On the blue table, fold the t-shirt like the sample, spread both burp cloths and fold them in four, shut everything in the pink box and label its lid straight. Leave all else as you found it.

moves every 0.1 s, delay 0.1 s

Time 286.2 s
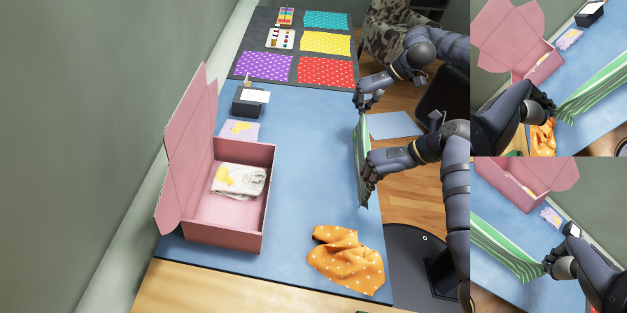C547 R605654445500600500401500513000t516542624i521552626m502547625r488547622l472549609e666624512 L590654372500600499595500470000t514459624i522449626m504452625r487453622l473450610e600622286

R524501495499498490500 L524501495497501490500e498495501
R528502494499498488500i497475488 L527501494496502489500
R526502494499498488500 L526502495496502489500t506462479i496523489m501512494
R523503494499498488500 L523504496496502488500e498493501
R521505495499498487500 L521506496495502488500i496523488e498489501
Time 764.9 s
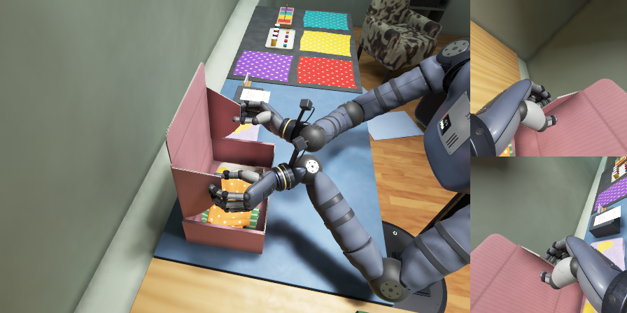C547 R500635416400503493493501600024t515527624i521567625m503566625r487568621l472569610e597663449 L489635354404504527527499596025t515473625i521434625m504433625r488433621l472431609e587671313

Rt500489500i500511500m501516499 Li500485500m501485500r500489500
Rm501511499r500505500l500505499 Lm500489500
Rm501505500 Li500499500
Rm500498501 Li500502500m499501500
Rm500495501 Li500503500m499504500
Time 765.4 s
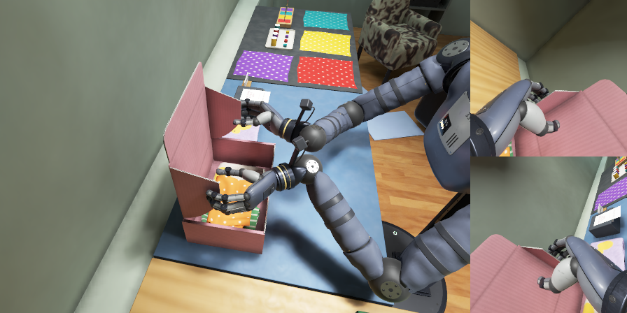C547 R500635416400503493493501600053t515515624i521581625m504584624r487580621l472582609e597663449 L489635354404504527527499596054t515486625i521418625m505416625r488419622l472419609e587671313

Lm500504500
Li500502500
Li500502500m500502500
Ri500499500 Li500502500
Rm500498500 Li500502500
Ri500498500
hold
Lm500502500
hold
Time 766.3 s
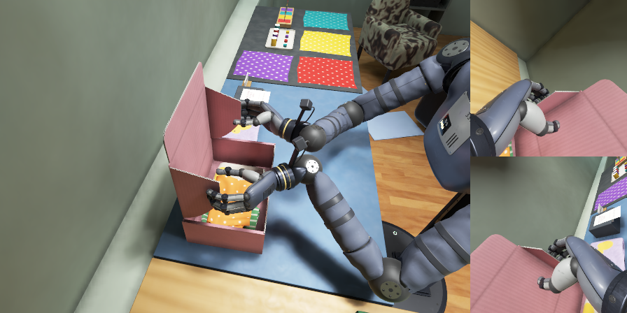C547 R500635416400503493493501600050t515515624i521580625m504580625r487580621l472582609e597663449 L489635354404504527527499596050t515486625i521421625m504421625r488420622l472419609e587671313

Ri499499500
Lm500501500
hold
R501500502 L500500498
R502500507500499500500 L499500493499502500500
R503501510500498500500i501500500e503501515 L499500489499503500500
R504501510501497500500m499499500e504501516 L500500489500503500500
R503500510 L500500490500503500500
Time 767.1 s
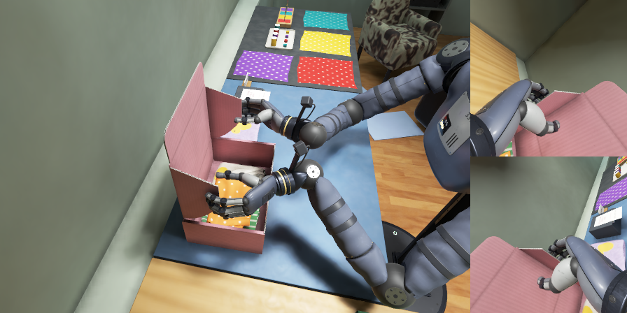C547 R501635419400503491491501600050t515515624i521579625m504579625r487580621l472582609e598663453 L488635351405504530530500595050t515486625i521421625m504421625r488420622l472419609e588671309

R503500511500498500500 L500499490500504500500i500499500
R503500509500497500500m500499500 L500499489499504500500m500500499
R504500509500497500500 L500500489499504500500
R504500509500496500500m501499500 L500500490500505500500
R503500509500495500500 L501499491500507500500m500500501e506493478
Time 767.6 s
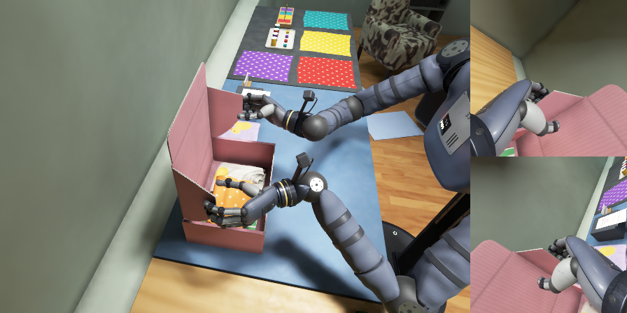C547 R503635424401503486486500599049t515515624i521579625m503579625r487580621l472582609e601665459 L488635346407504537537500593050t515486625i521420625m504421625r488420622l472419609e591670302

R503499509500495500500m501500500 L501499490500508500500e507491475
R504499508500495500500m500501500 L501499490500508500500
R505499507500495500500 L501499491500508500500
R505499507500495500500 L501499492500508500500
R504499506500496500500 L501499493500507500500
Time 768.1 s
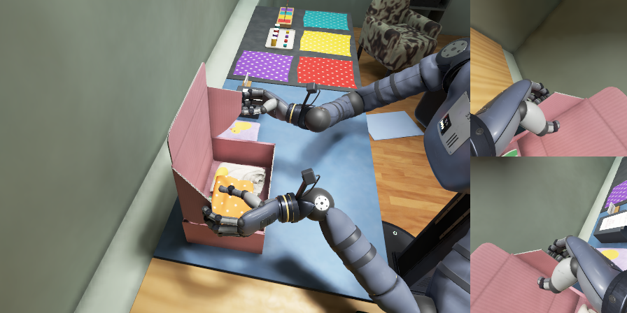C547 R505635427403503477477500597050t515515624i521579625m504579625r487580621l472582609e605665468 L489635341414504550550500586050t515486625i521420625m504421626r488420622l472419609e595666290

hold
R500499500500499500500
hold
hold
R512498500500495500500e506499513 L511497496500506500500
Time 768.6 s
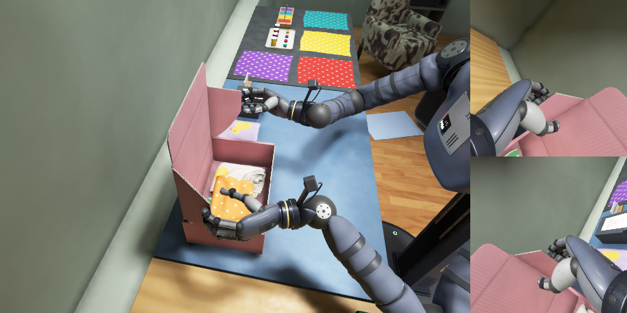C547 R505635428404503474473500596050t515515624i521579625m504580625r487580621l472582609e607665471 L489635340416504554554500584050t515486625i521420625m504421626r488420622l472419609e597664286

R522495499500491500500 L520495492500513500500e521487469
R525492499500489500500 L523492491500515500500e525485468
R521491499501488500500 L519491493500515501500e520480470
R511492500504489499500 L510491496497513500500
R503491500507491497500 L503491499493511499500
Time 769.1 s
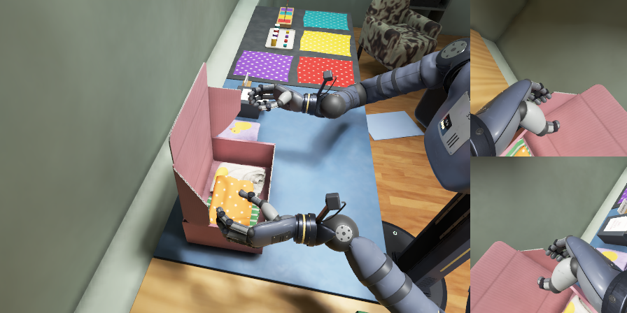C547 R516631427410504457457499590050t515515624i521579625m504580625r487580621l472582609e613665481 L499632337431504572572501570050t515486625i521420625m504421626r488420622l472418609e606657273

R500488500510493496500 L500488501489509500500
R499487499512493495500 L500487502487507500500
R499486497512493494500 L500486503486506500500
R498486497513494494500 L500486504486506500500
R498485496513494495500e489474511 L499485505486506500500
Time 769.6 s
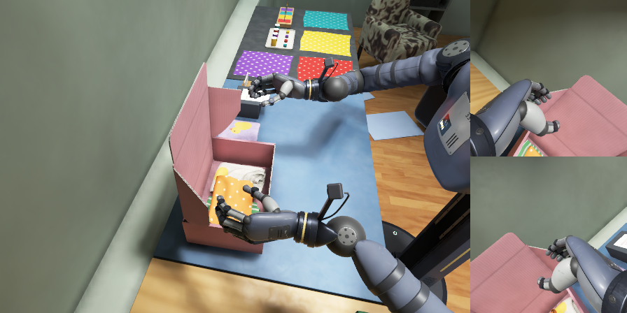C547 R516625426417521448445486582050t515515624i521579625m504580625r487580621l472582609e611656489 L499626339442521578581514557050t515486625i521420625m504421626r488420622l472418609e604640263

R498484496513494495500e488472510 L499484506486507499500
R498483495513494495500e488473508 L500483506486507499500
R497484495513493494500 L501483506486506500500
R497483494513493494500 L500483507486506500500
R497482494513494495500 L499483508486506500500
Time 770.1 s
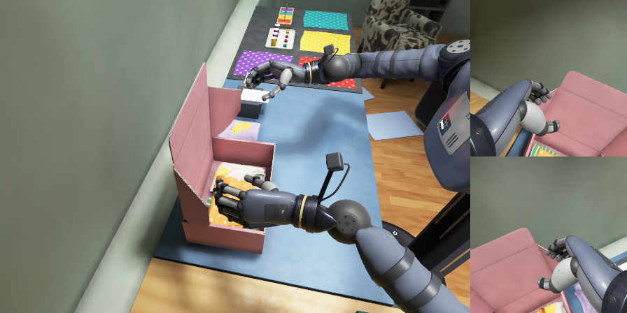C547 R515618423427543447433473570050t515515624i521579625m504580625r487580621l472582609e604642494 L499618342451542576587526541050t515486625i521420625m504421626r488420622l472418609e600627261

R497482493513494495500 L499482508486506500500
R496482493513494495500 L500482508486506500500
R496481494513495496500 L500481508485506501500
R496480494513495497500 L498481508485505503500
R494478493514496498500e488470494 L496479509486504504500
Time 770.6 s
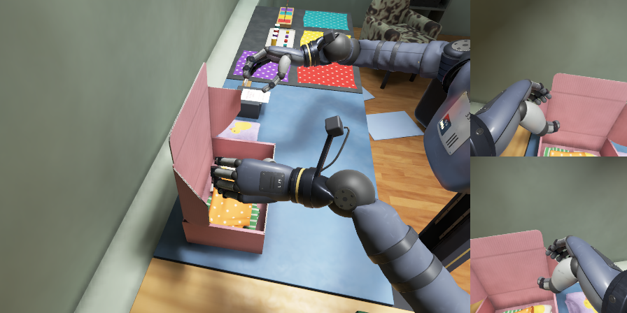C547 R513609420437561452424464554050t515515624i521579625m504580625r487580621l472582609e597628493 L499608346459561567591536523050t515486625i521420625m504421626r488420622l472418609e592621264

R491477493515497499500e488469492 L494477509486504505500
R488476494515497500500e488471489 L491476510486504505500
R486476493515496500500e490472489 L489476510486503506500e480487516
R484476494515496500500 L487476511487503506500
R484476495515497500500 L486477511487503505500
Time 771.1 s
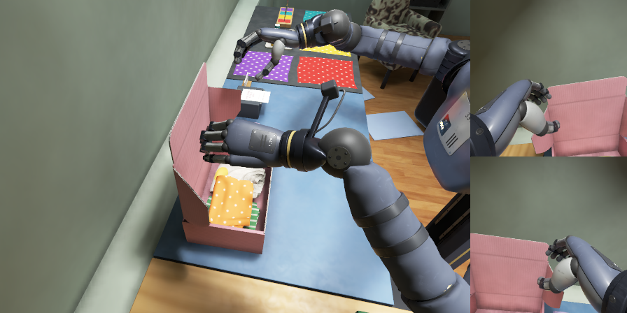C547 R507596417441573467420452537050t515515624i521579625m504580625r487580621l472582609e591612488 L494596351457573552588548505050t515486625i521420625m504421626r488420622l472418609e582616272

R483480495514497500500 L486480512486503505500
R481483495514497500500 L485482511486503506500
R480487497512498500500 L482487510489502505500
R478489498510499501500 L480491510491501504500
R475492499508500501500 L478493510493500504500
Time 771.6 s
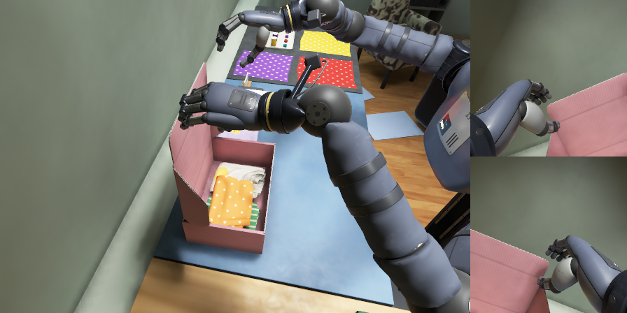C547 R497587415442580484419445520050t515515624i521579625m504580625r487580621l472582609e586600479 L485588356453580537583555488050t515486625i521420625m504421626r488420622l472418609e572608283

R475495500506500501500 L477494510494499504500
R484497500504500502500 L485497506497499503500
L495498502
L501499500
hold
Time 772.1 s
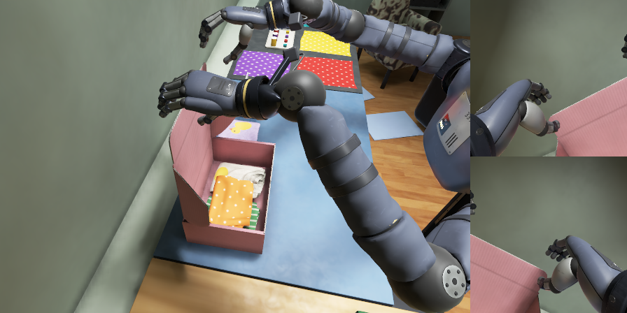C547 R488586415441580490420443515050t515515624i521579625m504580625r487580621l472582609e584596472 L477586359449580531581557485050t515486625i521420625m504421626r488420622l472418609e567606290

hold
hold
hold
hold
R498504500t500505500i500495500m500495500r500495500l500495500 L498504501t500495500i500505500m500505500r500505500l500504500
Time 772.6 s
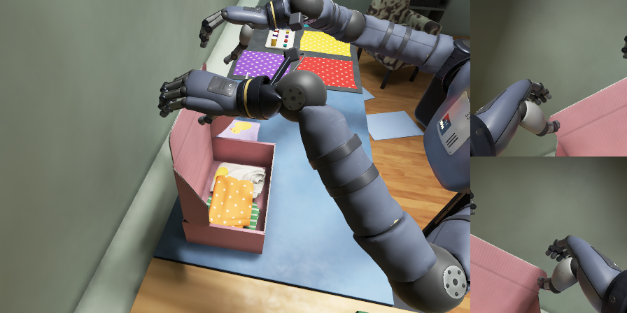C547 R488586415441580490420442515050t515515624i521579625m504580625r487580621l472582609e584596473 L478586359449580531580557485050t515486625i521420625m504421626r488420622l472418609e567606290

R495509501 L495509501
R493512501499501499500i500498500m500499500 L493512502t500499500i500501500m500501500l500504500
R493512500t501516497i499492499m500496499 L492512502t501491498i500505499m500503499
R493511500t500504500i500497500m500498500e500503500 L493512502t500499500i500502500m500501500
R494511501t500497500i500501500m500499500 L494511501i500501500m500501500
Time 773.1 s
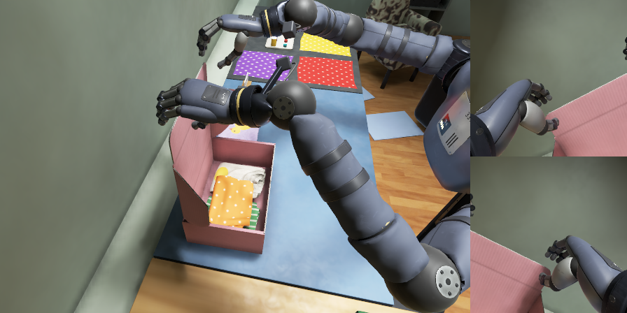C547 R485591415441580490419443516032t515526623i521572625m504574625r487575621l472577609e583599472 L474591360449580531580557485038t515479624i521426625m504426625r488425622l472423609e566608291

R494510502t500492501i500503500 L494510502500501500500
R493511501i500502500 L494511502t500501500
R493511501 L493512502
R493511501 L493511501
R494511501 L494511501
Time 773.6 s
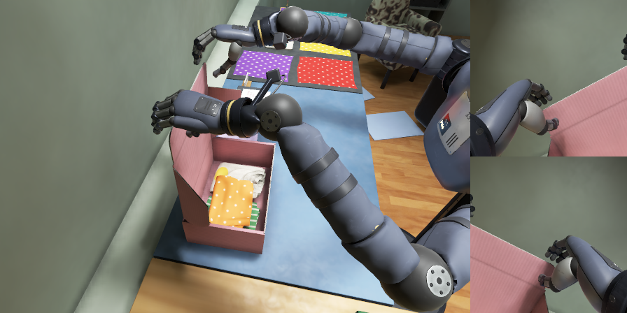C547 R481597416441580490419443516039t515520624i521574625m504574625r487575621l472577609e583601471 L471597361449580531580557484040t515481625i521426625m504426626r488425622l472423609e566611292

R495510501 L495510502e499500501
R496506500 L496506501e500499500
hold
hold
hold
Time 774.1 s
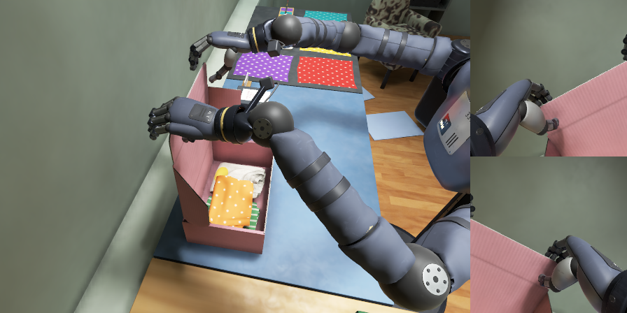C547 R479600416441580490419443516039t515520624i521574625m504574625r487575621l472577609e582604470 L469600361449580531580557484040t515481625i521426625m504426626r488425622l472423609e566612292

hold
Rt500504500i500496500m500496500r500496500l500494500 Lt500495500i500504500m500505500r500504500l500504500
Rm500495500r500495500 Lm500506500r500505500
Rt500504500i500496500m500495500r500495500l500494500 Lt500495500i500504500m500506500r500505500l500505500
Rt500503500i500496500m500495500r500495500l500494500 Lt500495500i500504500m500506500r500505500l500505500
Rt500503500i500496500m500495500r500495500l501494500 Lt500495500i500504500m500506500r500505500l500505500
